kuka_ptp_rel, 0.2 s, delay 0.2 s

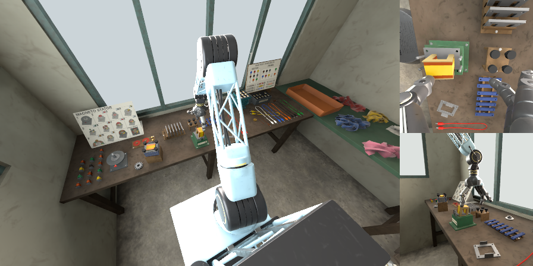R joints 11 42 -3 99 3 39 -12, 724 -157 147, -2 1 -100, 100 -7 -2, 123, tips 0 -83 173, 30 120 161, 0 63 178, -30 123 159. Torso joints 557. Camera 8 172 925, 59 -27 -76, -42 -91 0

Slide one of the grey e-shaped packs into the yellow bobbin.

PTP_REL {A1 0.97, A2 4.06, A3 0.06, A4 -5.74, A5 -0.07, A6 1.73, A7 -0.77}
GRIP(100.9)
SET_thumb({thumb_x 0.0, thumb_y -7.2, thumb_z -0.3})
SET_index({index_x 0.0, index_y 7.7, index_z -5.5})
SET_middle({middle_x 0.0, middle_y 15.1, middle_z 0.0})
SET_ring({ring_x 0.0, ring_y 7.1, ring_z -6.7})
